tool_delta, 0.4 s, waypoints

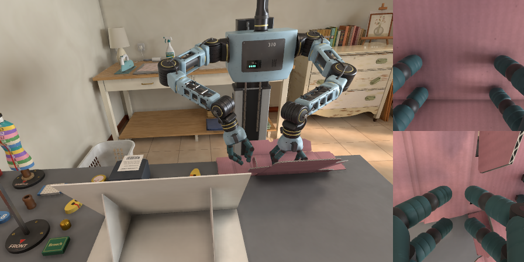R 149 523 735, 34 93 -14, 94 -33 6, 11, tips 19 -14 131, 19 14 131, -19 14 131, -19 -14 131. L 314 556 721, 0 100 0, 100 0 0, 67, tips 19 41 131, 19 -42 131, -19 -40 131, -19 41 131. Base. Camera 1332, -3 47 88, 100 6 0

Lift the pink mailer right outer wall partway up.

R517463479507489496501t500500500i500500500m500500500r500500500 L501502510500501500505t500502500i500498500m500496500r500503500 B500500500
